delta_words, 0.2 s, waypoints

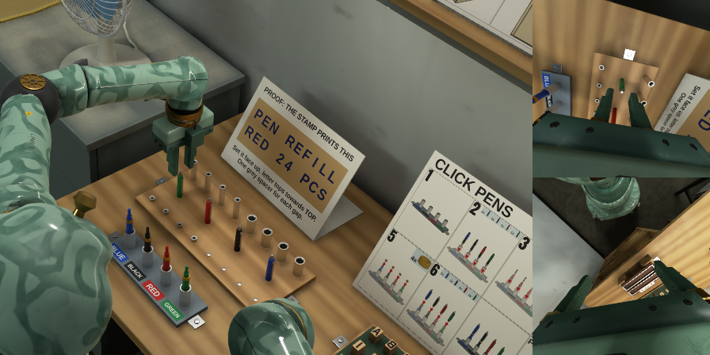R 79 915 511, 0 100 0, -21 0 98, 110. L -57 1059 1160, -1 100 0, 75 1 67, 28. Base. Camera 1159, 7 68 73, 99 -10 0

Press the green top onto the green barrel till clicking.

R right 0 L right 1 down 20 away 3 B500500500
